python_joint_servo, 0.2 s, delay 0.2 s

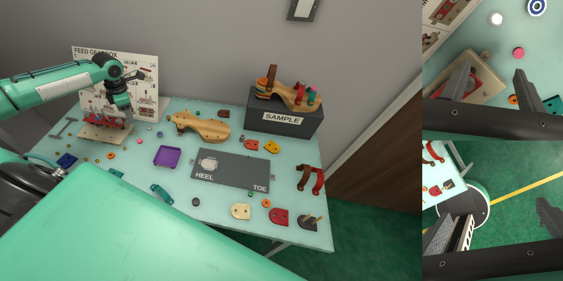R joints 148 61 -120 97 -62 108 -147, 495 -412 522, 0 0 -100, 0 -100 0, 110. L joints 13 82 -23 101 80 -82 -24, 466 579 117, 0 1 -100, -61 -79 -1, 56. Torso joints 675. Base. Head 27 52. Camera 120 35 659, 55 28 -79, 46 -89 0
right.servo_j([2.575, 1.061, -2.101, 1.693, -1.074, 1.887, -2.558])
right.gripper.move(0.110)
left.servo_j([0.231, 1.434, -0.394, 1.760, 1.398, -1.434, -0.416])
left.gripper.move(0.056)
torso.move(0.675)
base.move(0.000, 0.000, 0.000)
head.move(0.473, 0.907)

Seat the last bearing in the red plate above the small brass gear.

right.servo_j([2.576, 1.062, -2.101, 1.695, -1.074, 1.887, -2.557])
left.servo_j([0.364, 1.210, -0.463, 1.832, 1.219, -1.581, -0.256])
head.move(0.472, 0.907)
